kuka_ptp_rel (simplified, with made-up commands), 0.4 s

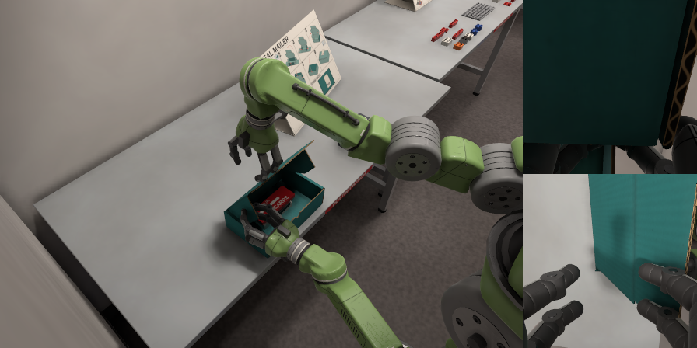R joints -28 36 56 26 49 -139 -101, 615 61 259, 17 0 -99, -99 1 -17, 50, tips 19 -33 147, 18 33 146, -18 33 147, -18 -33 146. L joints -21 -7 -4 101 -88 -26 14, 599 108 118, 100 4 2, -4 100 -4, 0, tips 19 8 145, 18 -4 146, -18 -7 144, -18 5 145. Torso joints 768. Base. Camera 167 495 893, 48 -49 -73, -73 -68 -2

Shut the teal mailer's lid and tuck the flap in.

R: PTP_REL {A1 -0.06, A2 -2.40, A3 1.83, A4 -3.45, A5 3.91, A6 -1.94, A7 2.46}
R: GRIP(50.7)
L: GRIP(0.4)
